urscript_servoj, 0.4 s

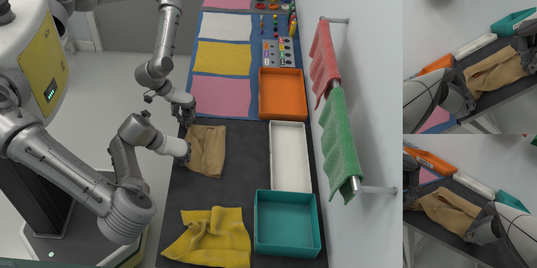R joints 62 38 -106 127 7 -86 127, 483 -33 17, 8 13 -99, 100 -5 7, 0, tips 17 44 136, 18 57 136, 7 48 68, -11 46 60. L joints 65 54 -92 128 -161 73 -70, 480 134 17, 7 -14 -99, -100 -2 -7, 0, tips 18 -44 132, 18 -57 133, 7 -49 68, -11 -47 60. Torso joints 703. Base. Camera 608 -766 1036, -5 64 -77, 100 7 0
servoj([1.0833, 0.6617, -1.8556, 2.2191, 0.1200, -1.5026, 2.2123]) # right
rq_move(255) # right
set_thumb([0.017, 0.044, 0.136]) # right
set_index([0.018, 0.057, 0.136]) # right
set_middle([0.007, 0.048, 0.068]) # right
set_ring([-0.011, 0.046, 0.060]) # right
servoj([1.1333, 0.9372, -1.6124, 2.2379, -2.8171, 1.2691, -1.2162]) # left
rq_move(255) # left
set_thumb([0.018, -0.044, 0.132]) # left
set_index([0.018, -0.057, 0.133]) # left
set_middle([0.007, -0.049, 0.068]) # left
set_ring([-0.011, -0.047, 0.060]) # left
set_torso([0.703])
set_base([0.000, 0.000, 0.0000])

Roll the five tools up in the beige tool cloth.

servoj([1.0826, 0.6611, -1.8561, 2.2180, 0.1188, -1.5024, 2.2127]) # right
rq_move(254) # right
set_thumb([0.020, 0.069, 0.126]) # right
set_index([0.022, 0.034, 0.126]) # right
set_thumb([0.019, -0.056, 0.127]) # left
set_index([0.020, -0.045, 0.128]) # left
set_ring([-0.011, -0.046, 0.061]) # left
set_base([0.000, 0.000, -0.0003])
